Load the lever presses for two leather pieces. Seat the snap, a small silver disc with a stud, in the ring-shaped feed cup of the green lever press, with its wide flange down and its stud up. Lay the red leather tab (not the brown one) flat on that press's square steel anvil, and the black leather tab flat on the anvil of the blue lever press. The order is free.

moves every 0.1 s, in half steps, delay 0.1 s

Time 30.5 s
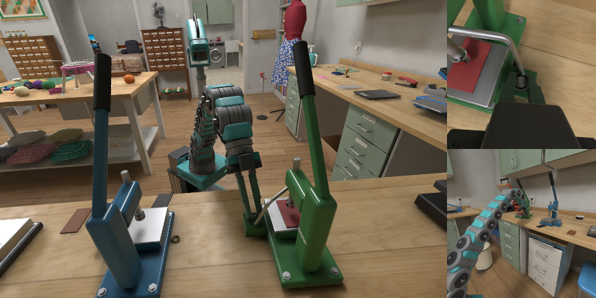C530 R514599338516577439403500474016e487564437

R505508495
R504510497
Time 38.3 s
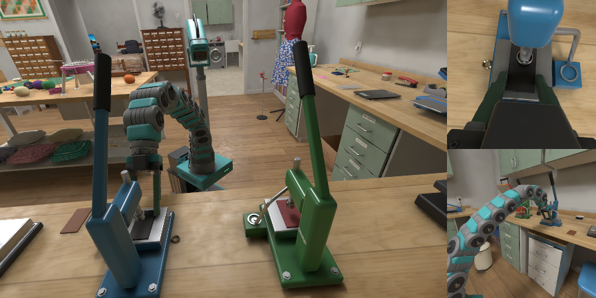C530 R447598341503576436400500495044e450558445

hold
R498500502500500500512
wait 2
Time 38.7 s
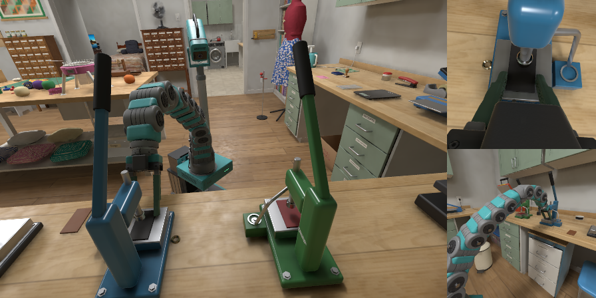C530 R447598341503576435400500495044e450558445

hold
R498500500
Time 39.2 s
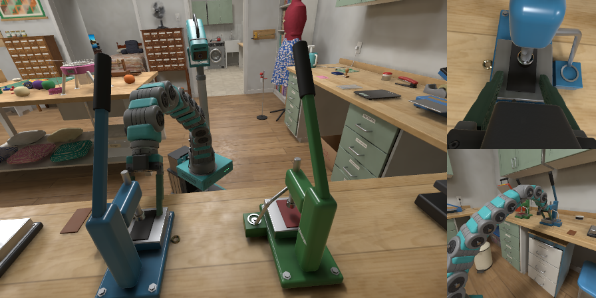C530 R448598341503576436400500495056e450557446

R497458553500500500524
R496448579
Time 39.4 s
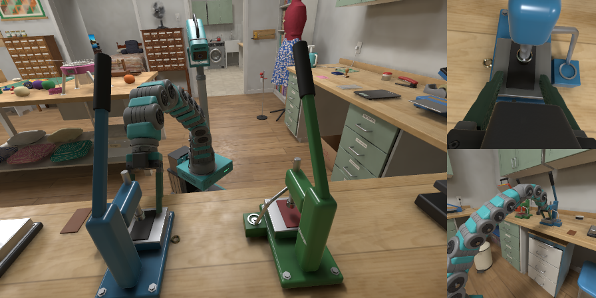C530 R447595344503576435400500495056e449554451

R496444593
R497438597
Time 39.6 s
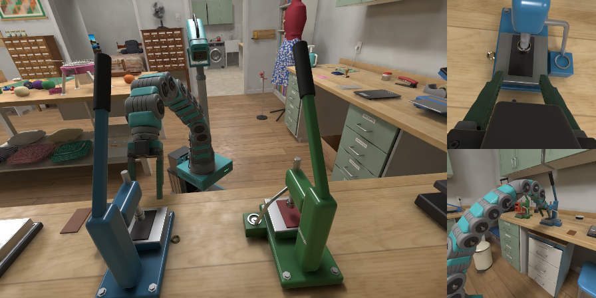C530 R446589354503576435400500495056e447548461

R497448587
R497458569
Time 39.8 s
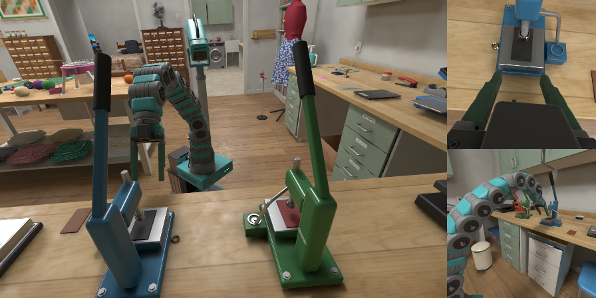C530 R446582364503576435400500495068e445544471

R500472544
R500488518
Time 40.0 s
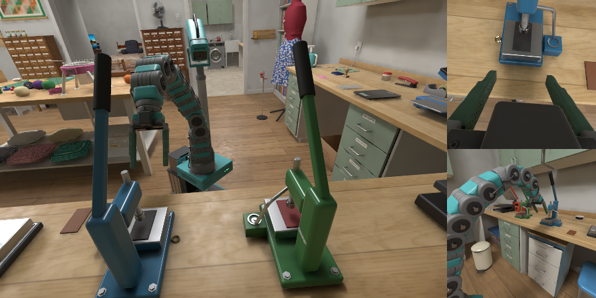C530 R445578371503576435400500495080e445542476

hold
R502502500
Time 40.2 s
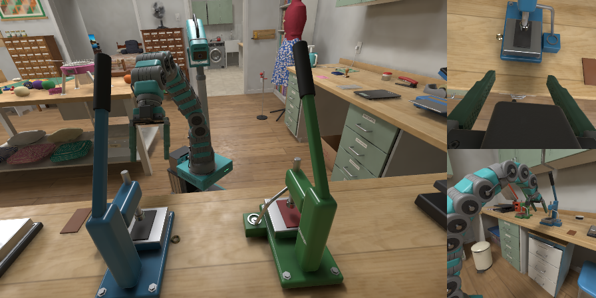C530 R445578372503576435400500495080e445541476

hold
hold
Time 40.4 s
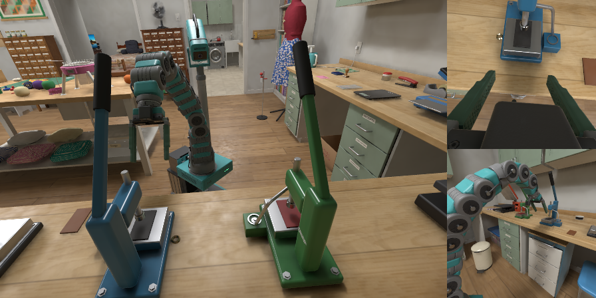C530 R446578372503576435400500495080e445542475

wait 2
R502500502
hold
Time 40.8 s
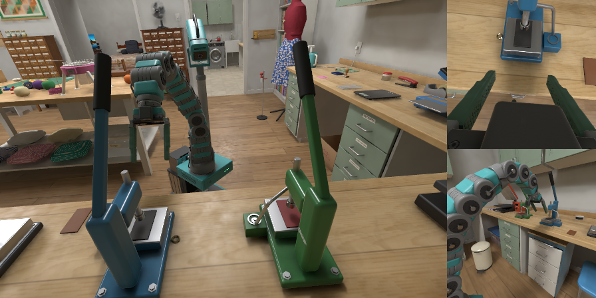C530 R446578372503576436400500495080e445542475

hold
hold
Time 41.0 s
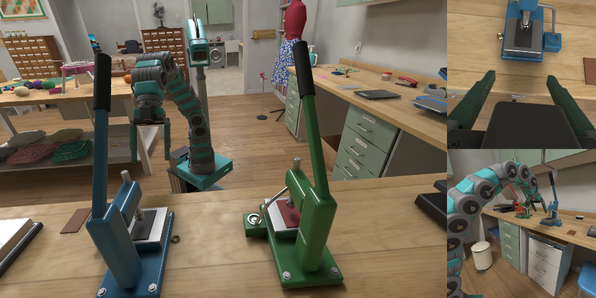C530 R446578372503576436400500495080e445542475

hold
hold
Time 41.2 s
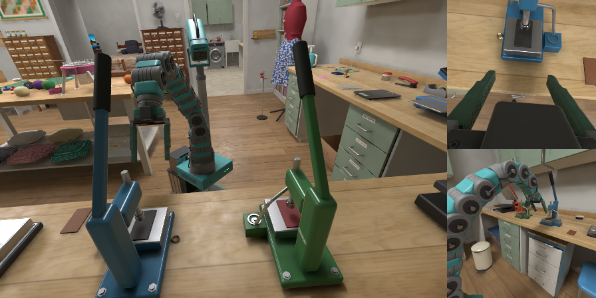C530 R446578372503577436400500495080e445542475

hold
hold
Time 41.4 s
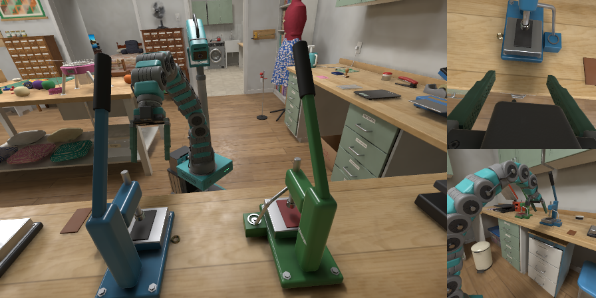C530 R446578372503576436400500495080e445542475

hold
hold
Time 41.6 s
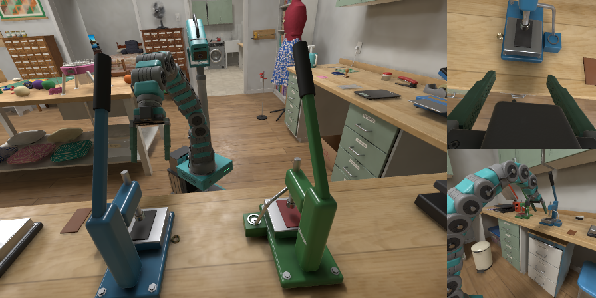C530 R446578372503576436400500495080e445542475

done
